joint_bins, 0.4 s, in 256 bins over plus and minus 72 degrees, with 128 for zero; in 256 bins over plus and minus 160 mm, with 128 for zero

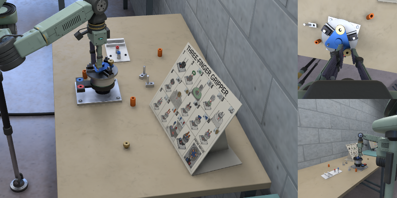R joints 72 104 -68 113 -68 104 -162, 627 -96 171, 0 0 -100, 47 -88 0, 22. Torso joints 619. Base. Camera 923 -1683 1139, -5 81 -58, 100 8 3

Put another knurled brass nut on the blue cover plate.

129 130 125 129 128 124 127 27 129 128 128 128
